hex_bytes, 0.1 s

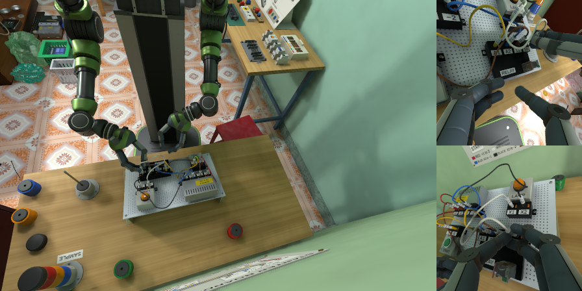R -186 700 305, 60 45 -66, -79 23 -57, 0, tips 0 -5 144, 12 10 147, -12 0 144. L -109 725 405, -40 63 -67, -92 -30 26, 16, tips 0 18 145, 12 -16 146, -12 -16 146. Base. Camera 801, 12 86 51, 99 -13 0

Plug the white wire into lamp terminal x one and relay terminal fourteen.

800800800800800800FFF800800800800800800800800800800800800800800800DDE800800800800800800800800800800800800
